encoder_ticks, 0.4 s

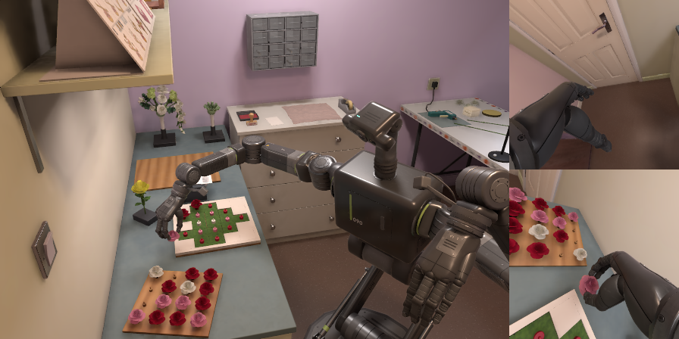R joints 79 86 -68 88 93 -51 -7, 512 -535 111, 4 0 -100, 99 12 4, 35, tips 15 21 124, 24 68 125, 6 72 125, -10 42 57, -22 41 51. L joints 116 57 -47 99 82 -116 36, 454 329 420, 0 0 -100, -100 0 0, 96, tips 15 12 123, 21 -106 124, 4 -106 125, -13 -107 122, -28 -104 102. Torso joints 177. Base. Camera 1027 518 973, -58 -66 -48, -75 67 -3
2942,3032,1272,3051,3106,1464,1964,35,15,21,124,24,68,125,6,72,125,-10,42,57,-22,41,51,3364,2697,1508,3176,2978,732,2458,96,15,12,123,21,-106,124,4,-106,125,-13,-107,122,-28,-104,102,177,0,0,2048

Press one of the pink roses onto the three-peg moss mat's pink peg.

2915,3190,1228,3057,3306,1495,1744,20,16,33,122,23,63,124,6,65,123,-10,42,57,-21,41,51,3364,2697,1507,3176,2977,732,2458,96,15,12,123,21,-106,124,4,-106,125,-13,-107,122,-28,-104,102,177,0,0,2048
